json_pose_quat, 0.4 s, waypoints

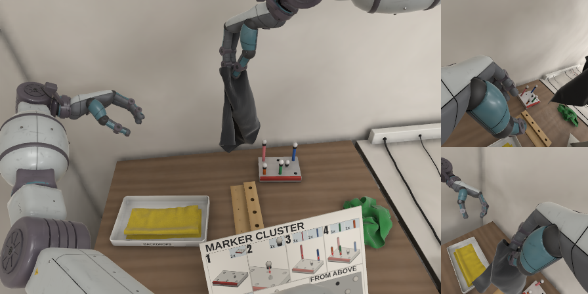R 695 67 561, -13 29 -95, 93 36 -1, 0, tips 22 51 150, 29 70 154, 6 69 153. L 807 354 390, -47 -67 -58, -82 57 1, 49, tips 22 -23 154, 30 -93 155, 5 -93 155. Base. Camera 28 240 931, 73 -14 -66, -24 -97 -6
{"right": {"position": [0.695, 0.067, 0.561], "rotation": [0.137, -0.559, -0.814, -0.086], "gripper": 0.000, "thumb": [0.022, 0.051, 0.150], "index": [0.029, 0.070, 0.154], "middle": [0.006, 0.069, 0.153]}, "left": {"position": [0.807, 0.354, 0.390], "rotation": [0.407, 0.414, -0.786, 0.211], "gripper": 0.049, "thumb": [0.022, -0.023, 0.154], "index": [0.030, -0.093, 0.155], "middle": [0.005, -0.093, 0.155]}, "base": [0.000, 0.000, 0.000]}

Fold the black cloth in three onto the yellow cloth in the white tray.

{"right": {"position": [0.703, 0.087, 0.581], "rotation": [0.140, -0.568, -0.805, -0.097], "thumb": [0.024, 0.066, 0.145], "index": [0.029, 0.057, 0.149], "middle": [0.006, 0.065, 0.151]}, "left": {"thumb": [0.021, -0.023, 0.154]}}
